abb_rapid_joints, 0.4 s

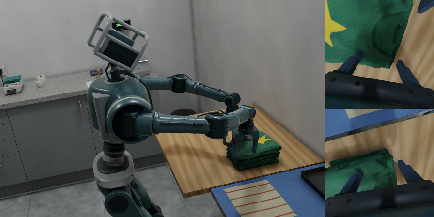R joints 84 20 -101 68 -85 73 137, 544 -91 88, -4 10 -99, -100 -1 4, 88. L joints 77 11 -90 62 85 -79 -39, 544 32 86, -3 -9 -99, -100 -1 3, 88. Torso joints 451. Base. Camera -27 -1456 970, 15 91 -39, 97 -20 -11
T_ROB_R: MoveAbsJ [83.6,20.2,-100.8,68.3,-85.2,72.9,136.8], vmax, fine, tool0;
T_ROB_R: g_MoveTo 87.8;
T_ROB_L: MoveAbsJ [77.3,11.5,-90.1,62.0,85.1,-78.9,-38.8], vmax, fine, tool0;
T_ROB_L: g_MoveTo 87.7;
Set_torso [451.0];
Set_base [0.0,0.0,0.0];

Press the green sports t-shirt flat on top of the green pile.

T_ROB_R: MoveAbsJ [83.6,20.8,-100.9,69.7,-85.3,72.8,137.6], vmax, fine, tool0;
T_ROB_R: g_MoveTo 87.7;
T_ROB_L: MoveAbsJ [77.2,11.9,-90.0,63.1,85.1,-79.1,-38.2], vmax, fine, tool0;
T_ROB_L: g_MoveTo 87.6;
